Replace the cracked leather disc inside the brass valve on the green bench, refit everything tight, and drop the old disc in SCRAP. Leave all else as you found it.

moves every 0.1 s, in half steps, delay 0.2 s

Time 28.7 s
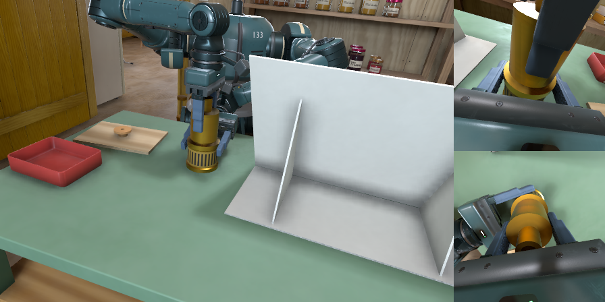C527 R494571411501600501480501402062e431517452 L492584405476524406403500525074e572535460

R502496500498388500500
R502496500498388500500
R502496500498388500500
R502496500498388500500e500504498
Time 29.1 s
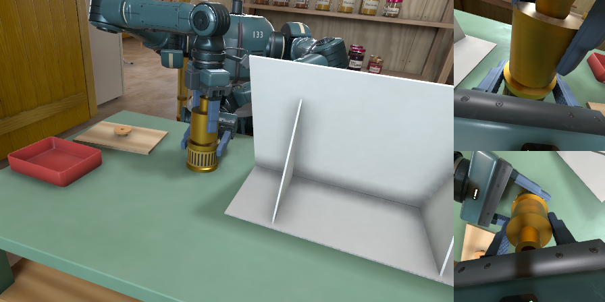C527 R494571411500600501558500419062e431520451 L492584405476524406403500525074e572535460

R502494502498390500500
R502494502500390500500
R500494502500390500500
R500494502500394500500
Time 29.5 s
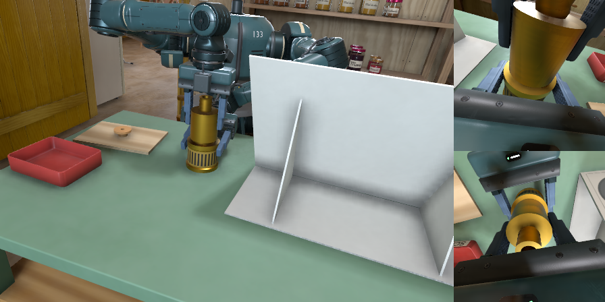C527 R494571411500600500599500488062e431522450 L492584405476524406403500525074e572535460

R500494502500420500500
R500494502500450500500
R500494502500476500500
hold
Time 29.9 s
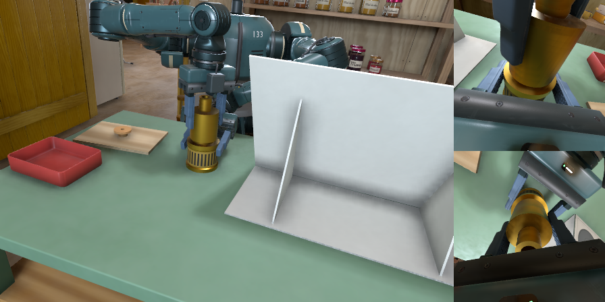C527 R494571411500600500582500557062e431525450 L492584405476524406403500525074e572535460

hold
R500500500500500500500
hold
hold
hold
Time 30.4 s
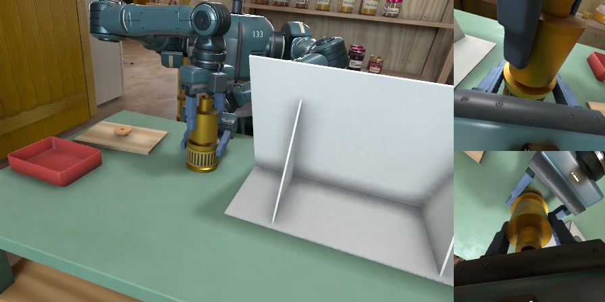C527 R494571411500600500575500566062e431525450 L492584405476524406403500525074e572535460

R500500500500500500510
R500500500500500500509
hold
hold
R500500500500504500500
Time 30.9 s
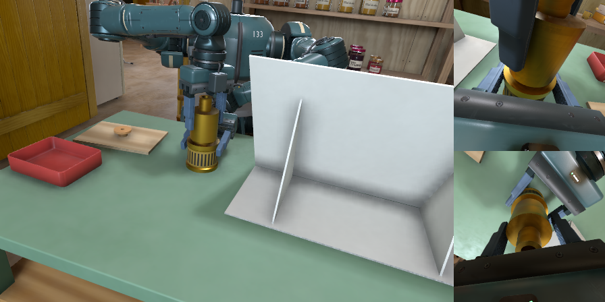C527 R494571411500600500575500566072e431525450 L492584405476524406403500525074e572535460

R500498502500538500500
R500496502500580500500
R500498500498604498500
R500500500498610498500
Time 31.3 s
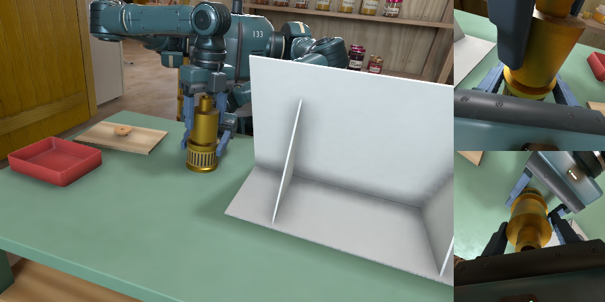C527 R494570411500600500582500557071e431525450 L492584405476524406403500525074e572535460

R500500500500612500500e500486504
R500500500500610500500
R500500500500612500500
R500500500500610500500
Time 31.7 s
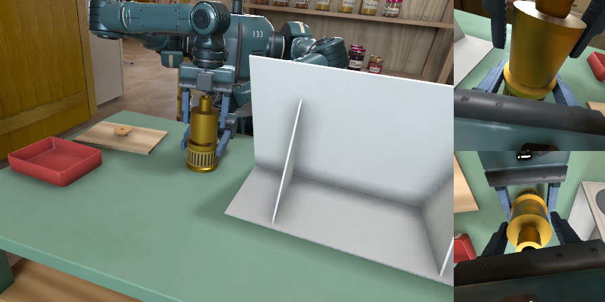C527 R494570411500600500598500482071e431523450 L492584405476524406403500525074e572535460

R502500500500610500500e502486504
R500500500498610500500
R500500500498610500500
R500500500498610498500
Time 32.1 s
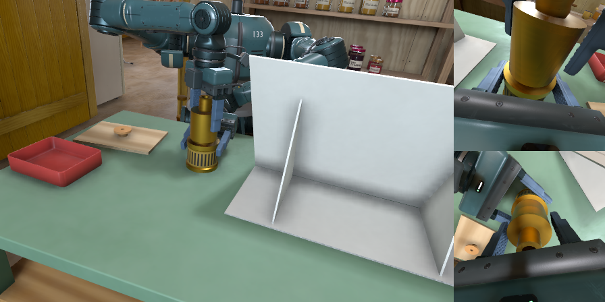C527 R494570411500600500554500416071e431520451 L492584405476524406403500525074e572535460

R500502500500610498500e501484506
R500502500500610500500
R502500500500610500500
R500500500500610500500
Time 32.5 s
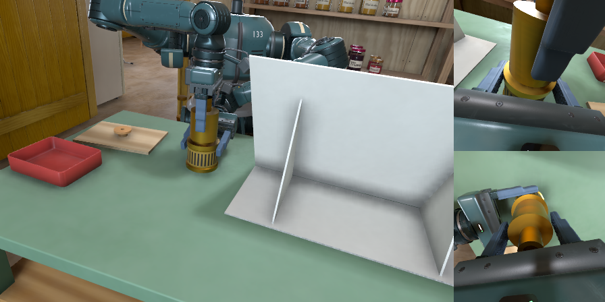C527 R494571411500600500475500403071e431518452 L492584405476524406403500525074e572535460

R500500500498612500500
R500500500498612500500
R500502500500610500500e504480506
R500500500500608498500
